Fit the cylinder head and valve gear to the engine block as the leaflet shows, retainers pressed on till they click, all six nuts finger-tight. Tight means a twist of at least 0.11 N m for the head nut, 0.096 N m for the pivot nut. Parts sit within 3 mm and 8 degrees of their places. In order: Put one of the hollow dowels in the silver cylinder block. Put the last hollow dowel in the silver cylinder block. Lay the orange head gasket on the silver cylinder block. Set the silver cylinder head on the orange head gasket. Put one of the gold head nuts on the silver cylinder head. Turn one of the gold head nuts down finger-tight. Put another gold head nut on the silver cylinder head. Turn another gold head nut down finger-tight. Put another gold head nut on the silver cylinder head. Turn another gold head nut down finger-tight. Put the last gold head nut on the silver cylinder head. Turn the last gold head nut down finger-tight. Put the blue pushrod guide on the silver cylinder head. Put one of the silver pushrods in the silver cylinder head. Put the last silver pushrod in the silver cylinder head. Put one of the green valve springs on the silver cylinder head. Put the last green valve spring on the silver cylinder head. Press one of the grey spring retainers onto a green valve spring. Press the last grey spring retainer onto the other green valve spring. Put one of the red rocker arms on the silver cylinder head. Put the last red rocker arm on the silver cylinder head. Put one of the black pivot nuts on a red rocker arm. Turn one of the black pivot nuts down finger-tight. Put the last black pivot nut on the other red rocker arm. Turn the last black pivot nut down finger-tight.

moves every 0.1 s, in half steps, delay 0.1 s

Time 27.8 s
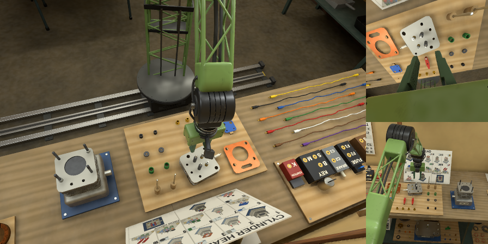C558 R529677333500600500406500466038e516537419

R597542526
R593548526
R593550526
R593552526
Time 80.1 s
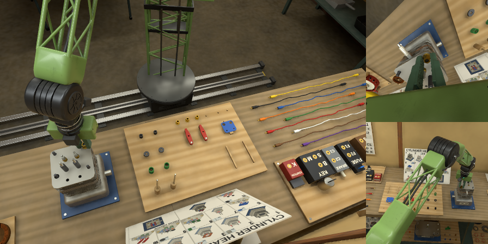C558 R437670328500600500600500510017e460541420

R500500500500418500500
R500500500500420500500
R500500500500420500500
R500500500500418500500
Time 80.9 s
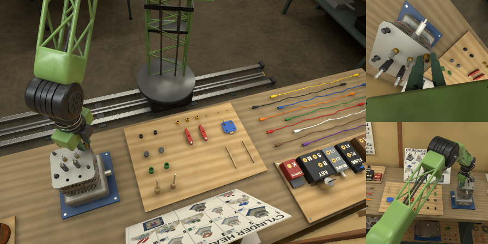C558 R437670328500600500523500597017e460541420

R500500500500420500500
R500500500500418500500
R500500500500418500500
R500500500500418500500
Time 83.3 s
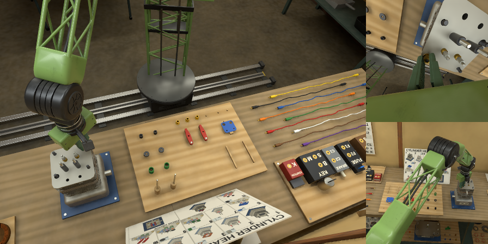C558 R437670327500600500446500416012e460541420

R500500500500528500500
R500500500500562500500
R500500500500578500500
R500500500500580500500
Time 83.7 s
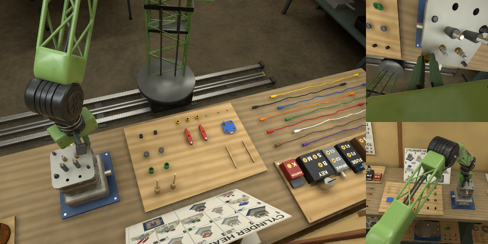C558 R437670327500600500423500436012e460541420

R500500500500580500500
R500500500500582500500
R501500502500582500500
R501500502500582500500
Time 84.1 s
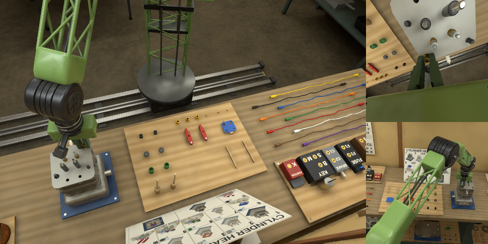C558 R437671327500600500400500493012e460541420

R501500502500582500500
R501500502500582500500
R501500502500580500500
R501500502500580500500
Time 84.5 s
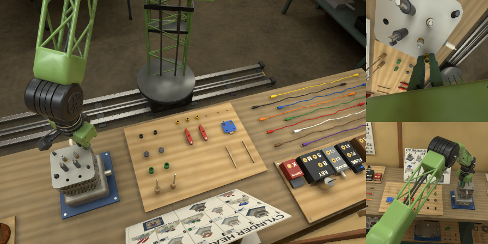C558 R437671327500600500415500552012e460541420

R501500502500582500500
R503500501500582500500
R503500501500582500500
R502500499500582500500
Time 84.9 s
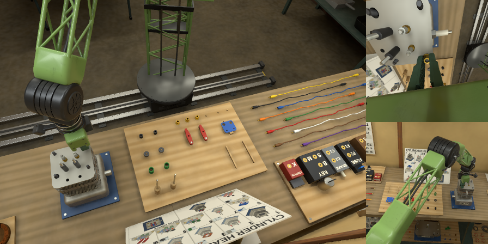C558 R437671327500600500461500592012e460541420

R500500500500580500500
R502500499500580500500
R502500499500582500500
R502500499500574500500
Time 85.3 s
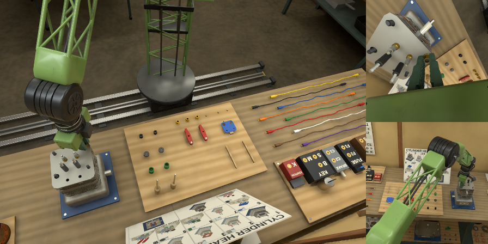C558 R437671328500600500521500598012e460542420

R500500500500542500500
R500500500
hold
R500500500500502500500
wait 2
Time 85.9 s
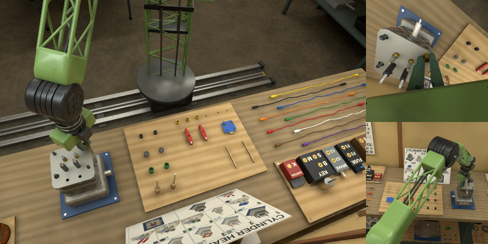C558 R437671327500600500545500589013e460542420

R500500500500500500515
R500500500500500500505
hold
hold
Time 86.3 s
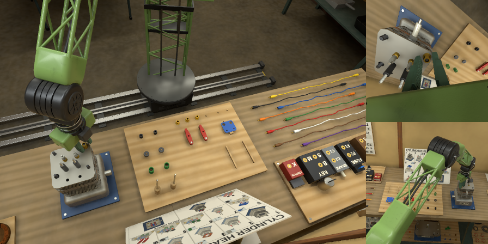C558 R437671327500600500545500589022e460542420

hold
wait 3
R500486500
R501472502
R506464504500496500500
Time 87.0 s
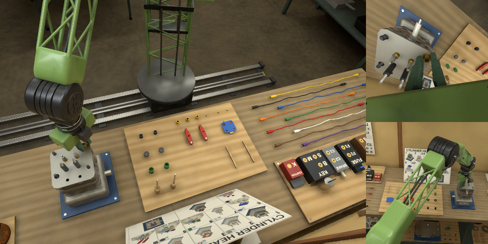C558 R437670327500600500545500589018e460541420

R516468509500488500506
R537490523500474500500
R559514537500458500500
R576530544500446500500
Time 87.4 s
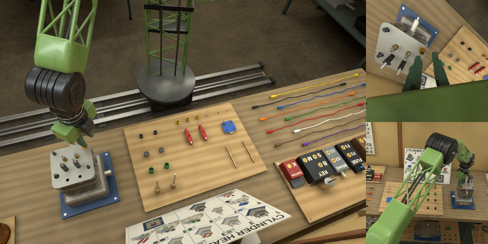C558 R441664330500600500536500593024e463535423

R584536550500440500500
R585540554500440500500
R585540554502440499500
R585542554502440499500
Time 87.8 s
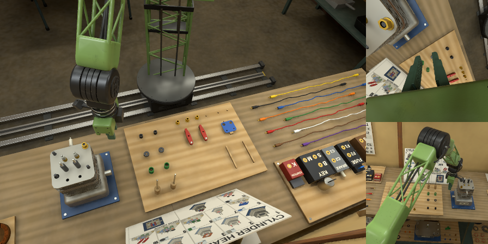C558 R459672341500600499493501600024e473529424

R585542554500438500500
R585542554500438500500
R585542554502440499500
R585542552502440499500
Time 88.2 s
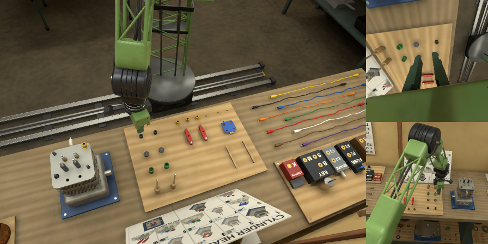C558 R477681353499600499449500586024e484527424

R585542552500440500500
R585542554500438500500
R587542553502438499500
R585542554502440499500
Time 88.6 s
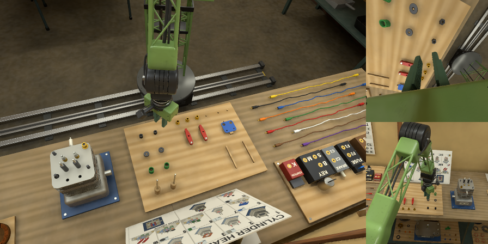C558 R496690364499600499416500554024e497527423

R585542554502440499500
R585542554499440498500
R585542552499440498500
R580540549500442500500
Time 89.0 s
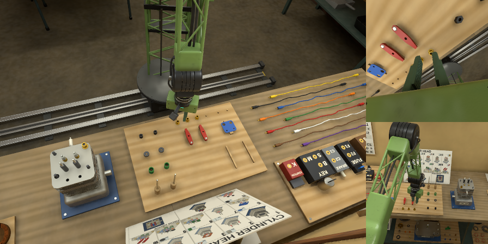C558 R517701377500600500400500504024e514531422

R574536545500446500500
R556528534502460499500
R535516522502476499500
R516508511500488500500
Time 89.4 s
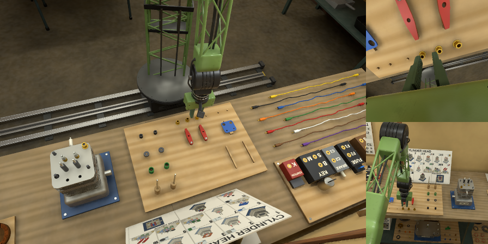C558 R531707385500600500404500471024e524534421

hold
hold
hold
hold
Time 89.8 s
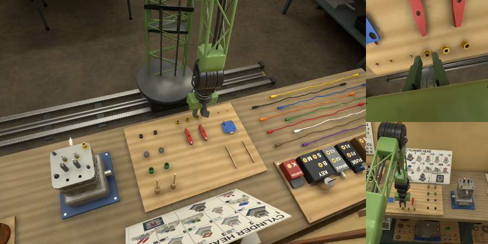C558 R533708387500600500406500466024e526535421

R500510500
R500522500
R500530500
R500526500
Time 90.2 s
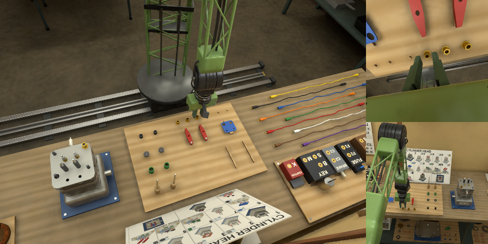C558 R533711387500600500406500466024e526537420

R500516500
hold
hold
R500500500500500500476
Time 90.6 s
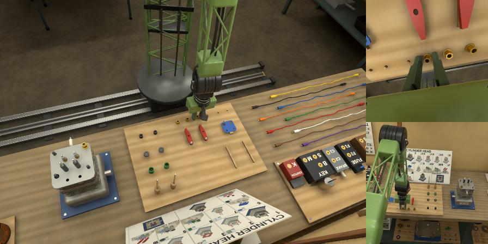C558 R533714387500600500406500466024e526540419

R500500500
hold
hold
hold
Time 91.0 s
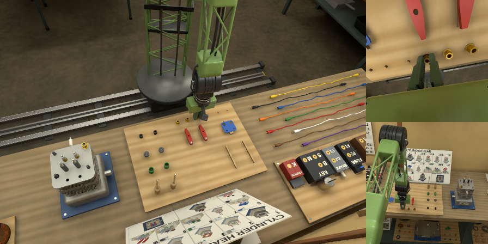C558 R533714387500600500406500466012e526540419

hold
R500484500
R499466498
R494444496500498500500
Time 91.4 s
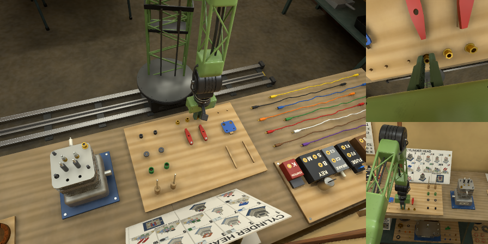C558 R533713387500600500406500466012e526539419

R486432490500492500500
R464434474500478500500
R442446458500466500500
R427454444502458499500
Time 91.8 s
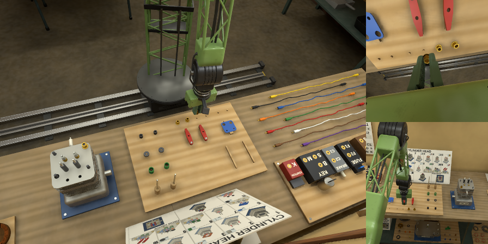C558 R529700384500600499409500459012e522529425

R423456441502454499500
R423454439500452500500
R421454440498452501500
R421454440498454501500
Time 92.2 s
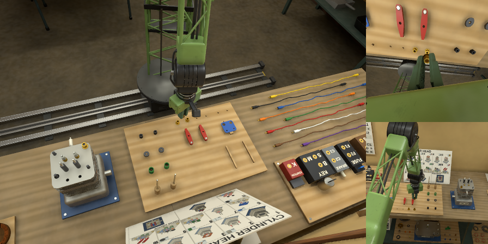C558 R512690371500600501428501431012e508525426

R421456440498454501500
R421456440500452500500
R421456440500452500500
R421456440500452500500
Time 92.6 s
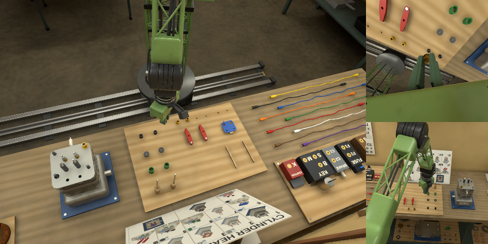C558 R493678357501600500461501408012e493523426

R421456440499452503500
R421456440498454501500
R423454441500454500500
R421456440500452500500
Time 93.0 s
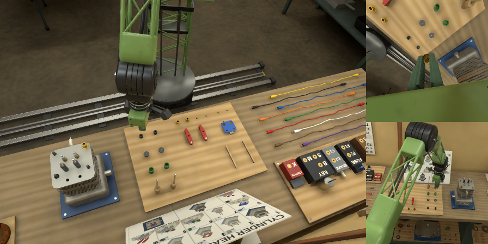C558 R478670345500600500492500400012e485524426

R423456439498452501500
R421454440498454501500
R422454442498454501500
R421458440500452500500
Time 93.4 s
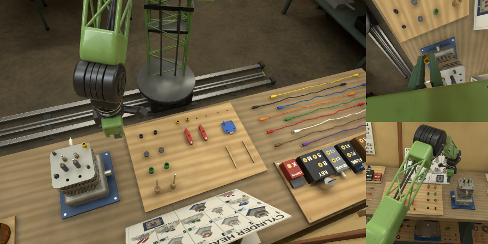C558 R461659332500600500528500404012e475528424

R421458440500452500500
R420466438498452501500
R418474437498450501500
R415486436500448500500
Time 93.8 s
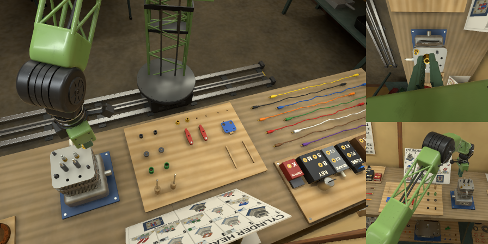C558 R441650317500600500564500423012e462541419

R418498437500450500500
R432514447498460501500
R451530461498472501500
R474556479498484501500
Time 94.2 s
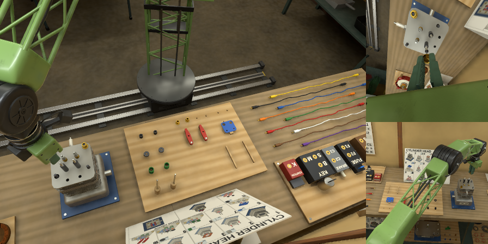C558 R425650305500600500586500449012e454561412

R491574491
R499564498500498500500
R500542500
R500522500
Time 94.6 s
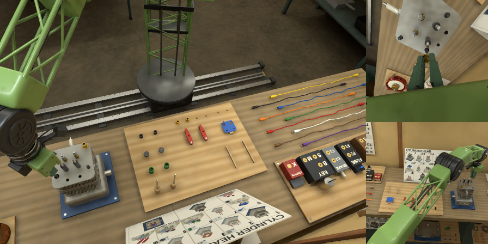C558 R422663303500600500589500454012e452569410

hold
hold
hold
hold
R500506500
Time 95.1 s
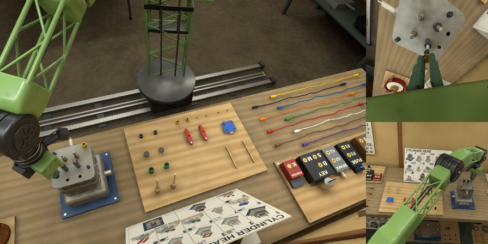C558 R422665303500600500589500454012e452569410

R498512501
R498516501
R500516500
R500516500
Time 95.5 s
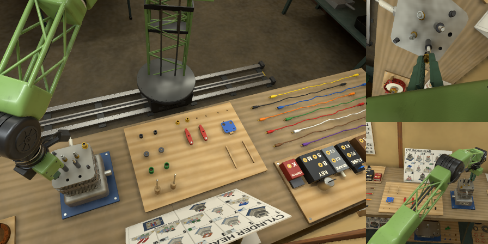C558 R422668303500600500589500454012e452570409

R500514500
R500508500
hold
hold
R500502500498534501500
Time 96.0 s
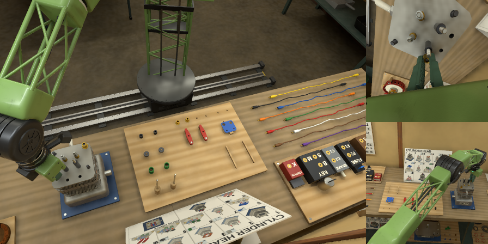C558 R422670303500600500589500454012e452571409

R500502500498570501500
R500502500500582500500
R500502500502582499500
R500502500500582500500
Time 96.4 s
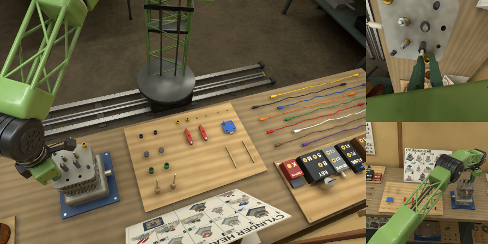C558 R422670303500600500563500422012e452571409

R500502500500582500500
R500502500500582500500
R500500500500582500500
R500500500500582500500
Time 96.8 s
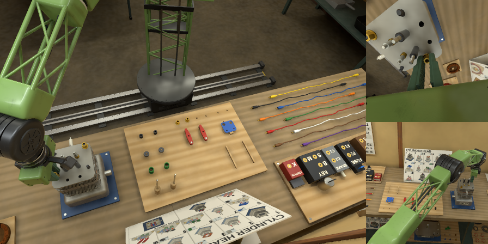C558 R422670303500600500505500400012e452571409

R498500501500582500500
R498500501500582500500
R501500502500580500500
R501500502500580500500
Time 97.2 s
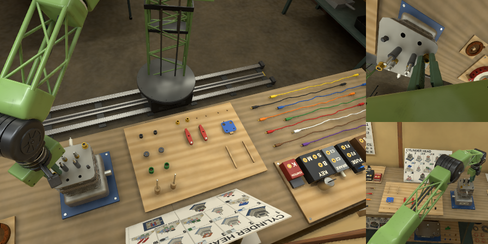C558 R422670303500600500446500416012e452571409

R501500502500582500500
R499500503500582500500
R501500502500582500500
R501500502500582500500
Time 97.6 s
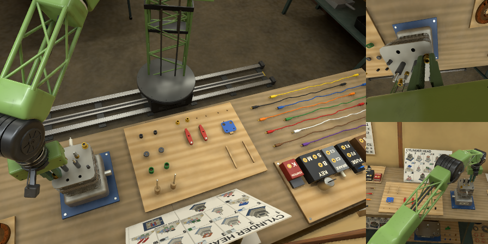C558 R422670303500600500407499463012e452571409

R501500502499582498500
R501500502499582498500
R501500502502582499500
R501500502502582499500
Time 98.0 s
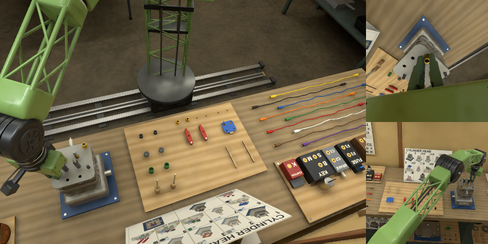C558 R422670303500600499403500524012e452571409

R501500502500582500500
R501500502500582500500
R501500502500582500500
R501500502500582500500
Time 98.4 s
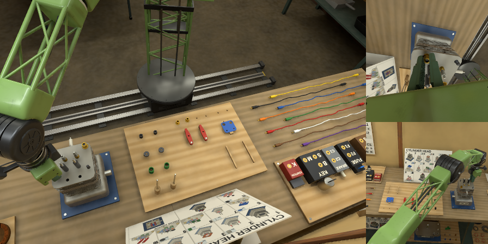C558 R422670303500600500435500576012e452571409

R501500502500580500500
R501500502500580500500
R501500502500582500500
R501500502500582500500
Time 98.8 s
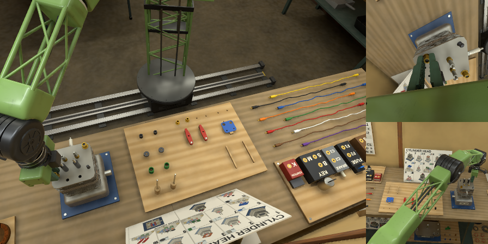C558 R422670303500600500492500600012e452571409

R503500501500582500500
R502500499500582500500
R500500500500582500500
R500500500500582500500
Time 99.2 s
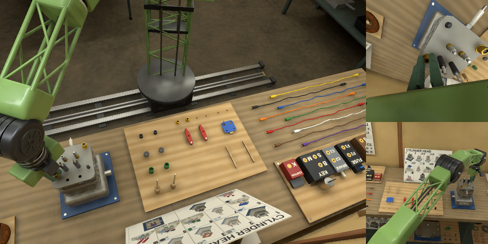C558 R422670303500600500552500586012e452571409

R500500500500582500500
R500500500500582500500
R500500500500582500500
R500500500500580500500
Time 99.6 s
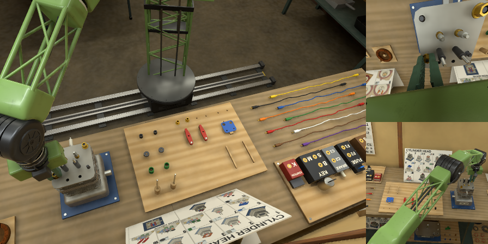C558 R422670303500600500592500539012e452571409

R500498500500570500500
R500498500500540500500
hold
R500498500500502500500
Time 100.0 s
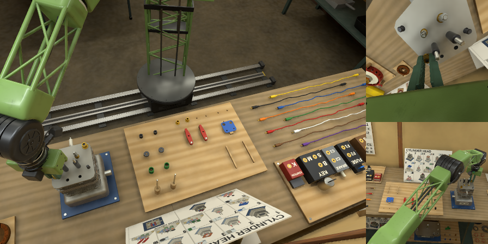C558 R422670303500600500600500493012e452571409

hold
hold
R500498500500500500514
R500498500500500500505
